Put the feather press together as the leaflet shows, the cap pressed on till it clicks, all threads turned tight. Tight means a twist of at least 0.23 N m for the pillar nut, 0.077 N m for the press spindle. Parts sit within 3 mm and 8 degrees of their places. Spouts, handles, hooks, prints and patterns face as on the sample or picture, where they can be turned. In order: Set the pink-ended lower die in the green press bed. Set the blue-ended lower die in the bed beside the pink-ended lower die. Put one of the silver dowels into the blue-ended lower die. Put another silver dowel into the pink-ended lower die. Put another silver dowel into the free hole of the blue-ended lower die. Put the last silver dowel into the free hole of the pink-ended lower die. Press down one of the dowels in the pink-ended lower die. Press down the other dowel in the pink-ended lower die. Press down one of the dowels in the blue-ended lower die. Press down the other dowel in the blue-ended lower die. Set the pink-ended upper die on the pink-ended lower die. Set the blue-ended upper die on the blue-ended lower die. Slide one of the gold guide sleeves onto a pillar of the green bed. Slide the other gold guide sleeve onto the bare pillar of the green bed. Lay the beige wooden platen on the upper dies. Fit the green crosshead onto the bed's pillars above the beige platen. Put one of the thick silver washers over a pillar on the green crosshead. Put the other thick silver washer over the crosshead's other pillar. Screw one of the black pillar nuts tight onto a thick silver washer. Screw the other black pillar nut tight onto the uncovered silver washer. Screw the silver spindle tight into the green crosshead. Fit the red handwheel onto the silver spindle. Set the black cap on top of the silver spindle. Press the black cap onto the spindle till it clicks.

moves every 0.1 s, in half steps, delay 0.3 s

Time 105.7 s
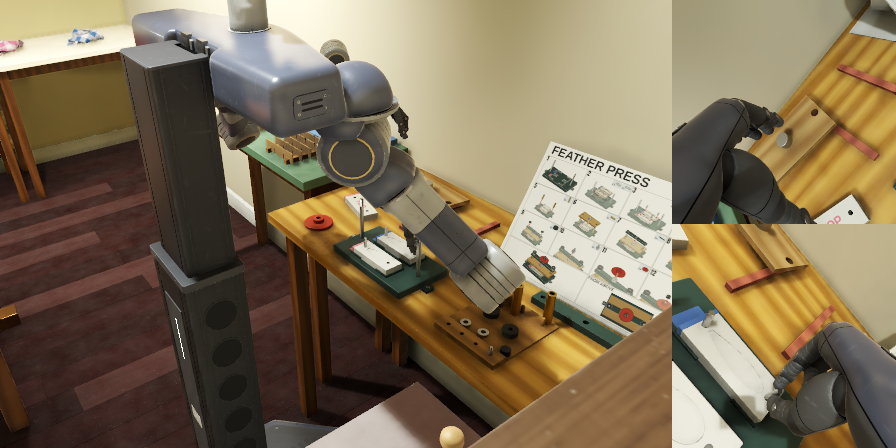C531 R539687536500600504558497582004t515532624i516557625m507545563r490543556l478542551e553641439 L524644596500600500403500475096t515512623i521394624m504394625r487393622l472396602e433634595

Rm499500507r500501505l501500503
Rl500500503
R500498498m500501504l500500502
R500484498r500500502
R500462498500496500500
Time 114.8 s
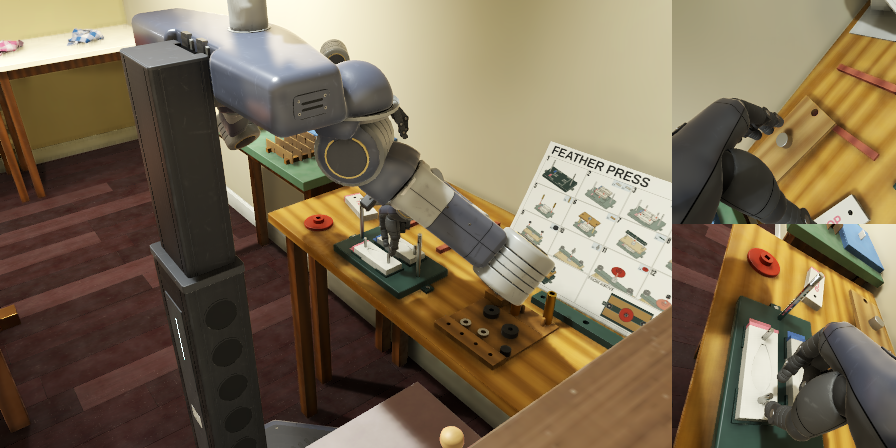C531 R523683528495600501475498597012t515528625i515566626m507544568r490541560l478540555e560630430 L523644596500600500403500475096t515512623i521394624m504394625r487393622l472396602e433634595

Rt549542476i506563484m497548555r497521549l497505530
Rt535554462i508560475m497602532r492572552l489538547
Rt503556457i509537478m499595504r493602518l478574527
Rt487538470i507515488m500557481r495582487l484575498
Rt489516487i504506494m501517487r500533484l494538490
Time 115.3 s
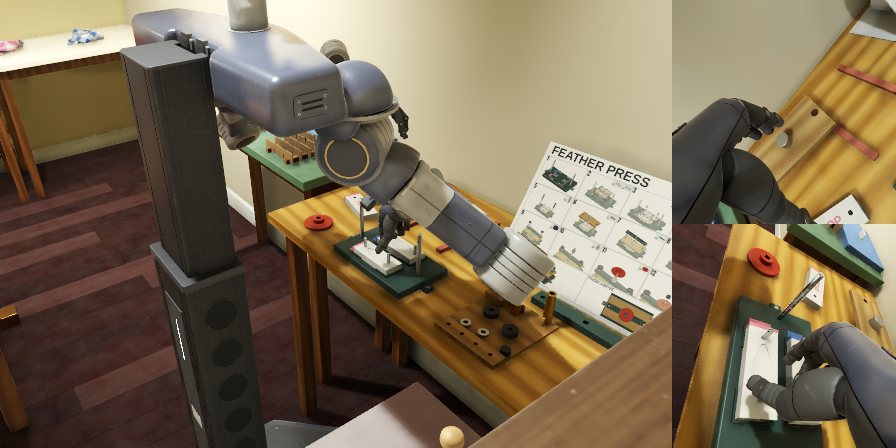C531 R523683528495600501475498597019t561557611i518615619m505567619r489546598l482541577e560630430 L523644596500600500403500475096t515512623i521394624m504394625r487393622l472396602e433634595

Rt495503499i502496502m501504496r500505496l499511492
Rt503498502i499473512m501484509r501489507l500498501
Rt505495504i497451509m501456513r502468512l504486506
Rt502496504i497453500m500446504r503451505l507467506
Rt501497502i499469492m500457494r503454496l508462500
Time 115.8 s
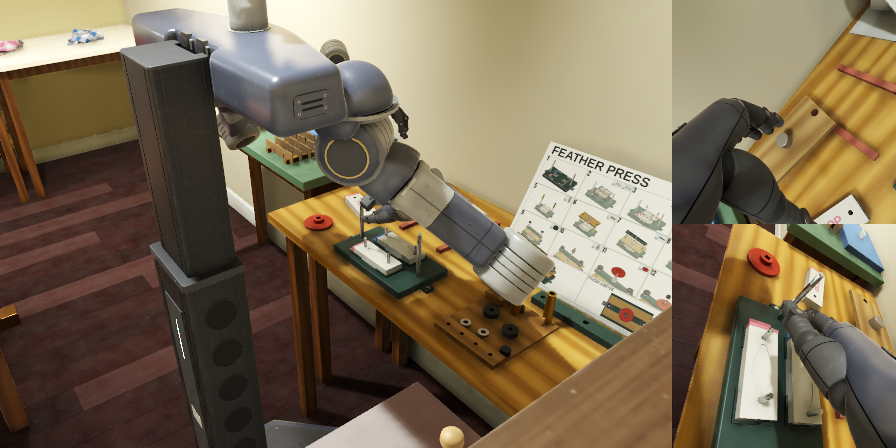C531 R523683528495600501475498597025t558603575i526637603m504648607r483638604l459615592e560630430 L523644596500600500403500475096t515512623i521394624m504394625r487393622l472396602e433634595

Rt502498501r502474493l505472494
Rt503498501m500492496l502486495
Rt503497501r500496498l501495497
Ri499488494m500486493r501486492l502488492
R498500498500502498500i499475479m500472477r501473476l503479479
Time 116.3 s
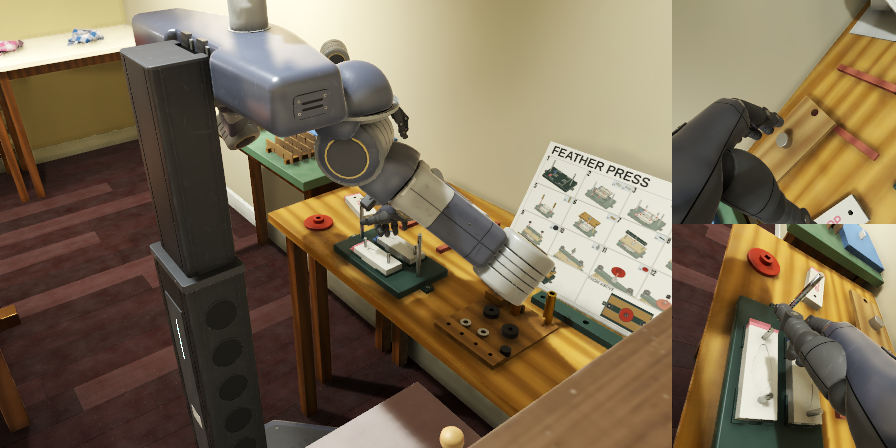C531 R523683528495600501475498597000t562598579i523581605m505586612r487581608l468573594e560630430 L523644596500600500403500475096t515512623i521394624m504394625r487393622l472396602e433634595

R498504496500506498500i499477479m500475477r501477477
R498506496500508500500i500484480m501482478r501484478l502488482
R498504496500508500500i500499499m501499499r500499499l500500499
R496504496500508498500t499501500i500500499m500500499r500500499l500500499
R496504496500508498500t498501500i500500499m500500499r500500499l499500500
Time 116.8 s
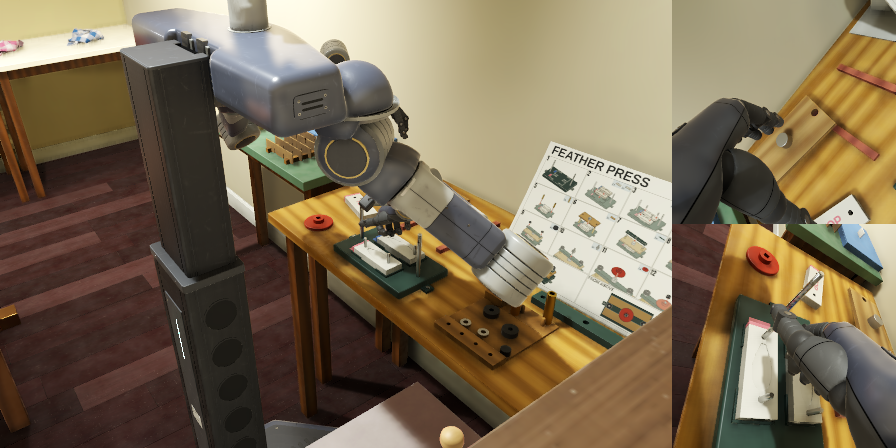C531 R523683528496600501478498597000t564596580i522557585m504558589r488554584l471550573e559632429 L524644596500600500403500475096t515512623i521394624m504394625r487393622l472396602e433634595

R498504498500508498500t496502499i500499499m500499499r500499499l500500499
R498504498500508498500i500499499m500499499r500499499l500500499
R496504496500508500500t496502499i500500499m500499499r500500499l500500499
R496504496500508500500t495502499
R498504496500508498500
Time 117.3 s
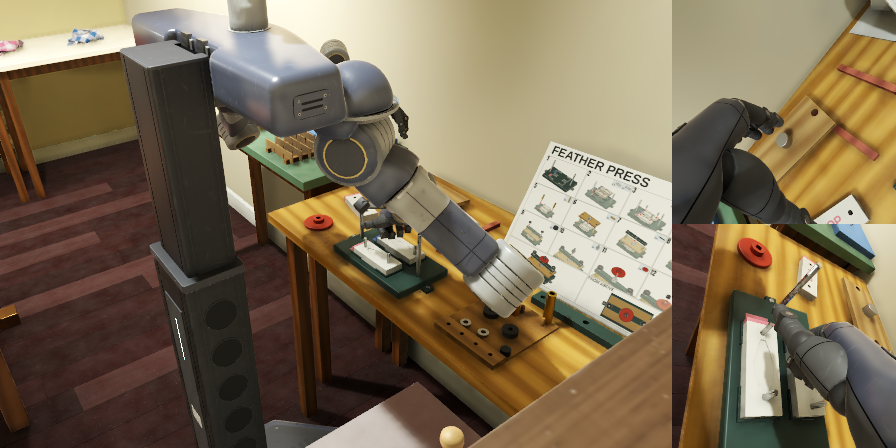C531 R523685528497600501485498599000t561597579i522554582m505555585r488551581l471549570e555635428 L523644596500600500403500475096t515512623i521394624m504394625r487393622l472396602e433634595

R498504496500508498500t497501499i500500499m500499499
R498504498500508498500t498501499r500500499
R498504498498508498500
R498504496498506500500i500500499m500499499
R496504496500508500500t499500500r500500499
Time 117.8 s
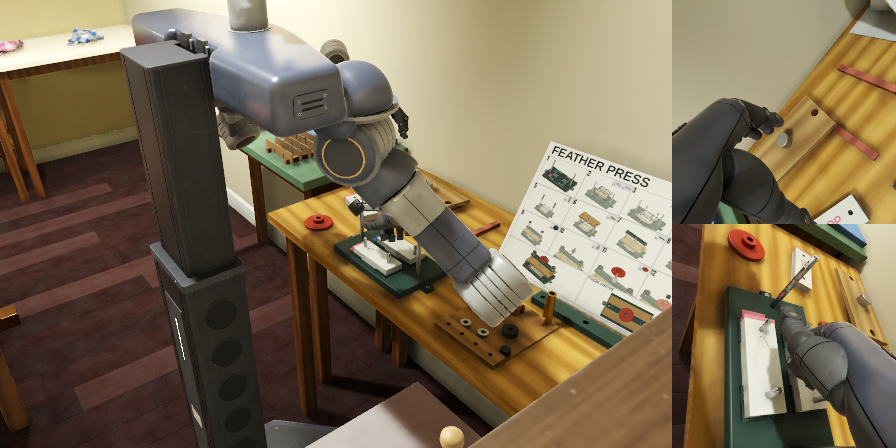C531 R522686527498600501492498600000t556599578i522554580m505554584r488552579l471548569e552638427 L523644596500600500403500475096t515512623i521394624m504394625r487393622l472396602e433634595

R498504496500508498500
R498504498500508498500i500500499m500500499
R498504498500508498500m500500499r500500499
R498504496500508498500
R496504496500506500500i500500499m500500499
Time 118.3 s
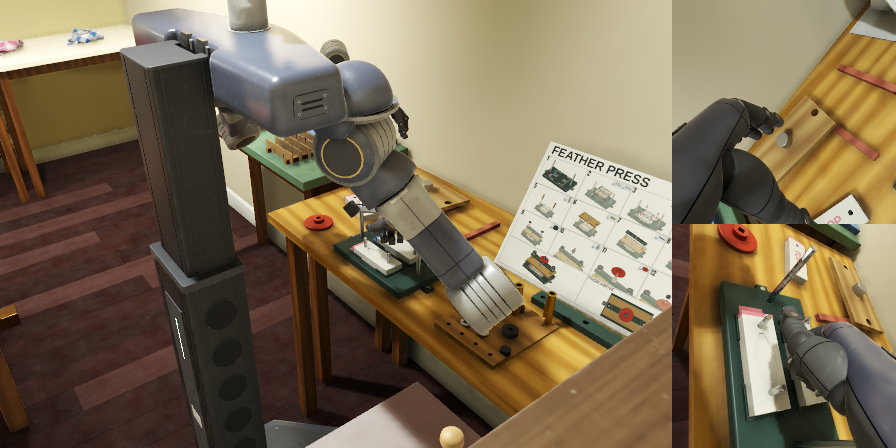C531 R522687527499600501500499600000t554600577i522554579m505553583r488552578l471548569e548641426 L523644596500600500403500475096t515512623i521394624m504394625r487393622l472396602e433634595

R496504496500506500500r500500499
R498504496498506498500
R498504498498506500500i500500499m500500499
R498502498500504500500r500500499
hold
